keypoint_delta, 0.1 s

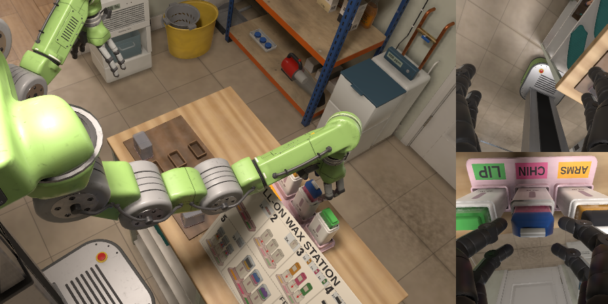R 346 965 577, 8 100 4, -46 0 89, 59, tips 19 -36 146, 18 39 147, -18 32 146, -18 -33 146. L -305 938 963, 0 100 0, 90 0 -43, 126, tips 18 74 147, 18 -74 147, -18 -74 147, -18 74 147. Base. Camera 1133, 8 82 57, 100 -10 0

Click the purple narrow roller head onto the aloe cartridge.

R499479501498500504502500496t500501500i500496500m500501500r500499500 L500500500 B500500500
